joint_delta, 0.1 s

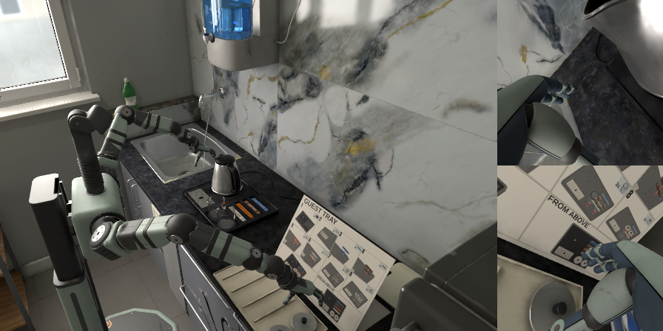R joints 125 35 -13 58 -7 -25 -18, 619 -540 903, 2 -1 -100, 96 -27 2, 81, tips 13 -18 99, 17 93 102, 4 93 104, -11 92 101. L joints 149 39 8 96 30 -6 -27, 561 407 941, 0 0 -100, -96 -28 0, 81, tips 12 19 99, 17 -97 101, 3 -98 100, -11 -99 97. Torso joints 648. Base. Camera 162 -1299 1928, 30 81 -50, 93 -36 -3

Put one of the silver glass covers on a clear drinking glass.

R436517521406504460520500t500506503i500489503m500488501r500489501 L501501500501500500500499t500500500i500497497m500500500r500500500 B500500500
